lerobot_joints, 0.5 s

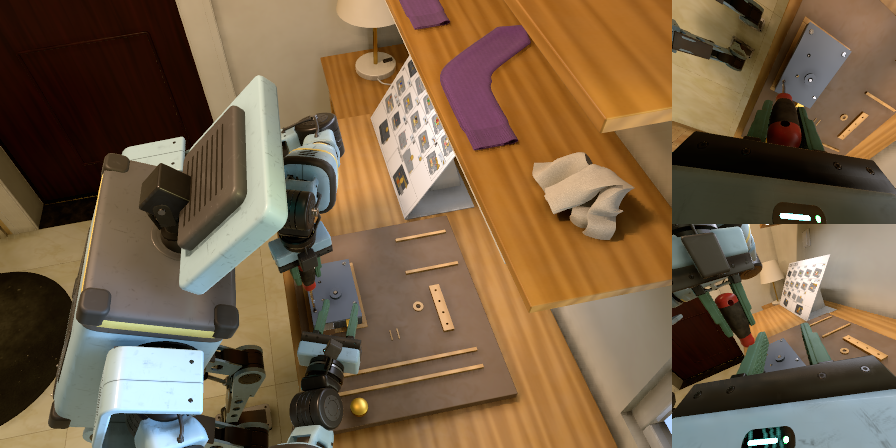R joints 93 71 -78 144 -141 2 -145, 388 -79 206, 33 94 -6, 94 -33 0, 46. L joints 124 11 -68 119 103 -109 -143, 332 9 213, 1 1 -100, 96 29 1, 33. Torso joints 358. Base. Camera 370 -632 1152, 3 63 -78, 99 -14 -7
{"right_j1.pos": 93.2, "right_j2.pos": 71.1, "right_j3.pos": -78.0, "right_j4.pos": 143.8, "right_j5.pos": -141.1, "right_j6.pos": 2.5, "right_j7.pos": -145.1, "right_grip.pos": 42, "left_j1.pos": 123.7, "left_j2.pos": 11.3, "left_j3.pos": -68.0, "left_j4.pos": 118.9, "left_j5.pos": 103.5, "left_j6.pos": -108.6, "left_j7.pos": -142.8, "left_grip.pos": 30, "t1.pos": 358.1, "forward.pos": 0.0, "left.pos": 0.0, "turn_left.pos": 0.0}

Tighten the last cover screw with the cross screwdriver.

{"right_j1.pos": 93.7, "right_j2.pos": 71.1, "right_j3.pos": -78.0, "right_j4.pos": 143.9, "right_j5.pos": -140.9, "right_j6.pos": 2.6, "right_j7.pos": -145.0, "right_grip.pos": 42, "left_j1.pos": 127.7, "left_j2.pos": 12.6, "left_j3.pos": -70.7, "left_j4.pos": 118.5, "left_j5.pos": 106.2, "left_j6.pos": -105.1, "left_j7.pos": -125.3, "left_grip.pos": 18, "t1.pos": 356.5, "forward.pos": 0.0, "left.pos": 0.0, "turn_left.pos": 0.0}
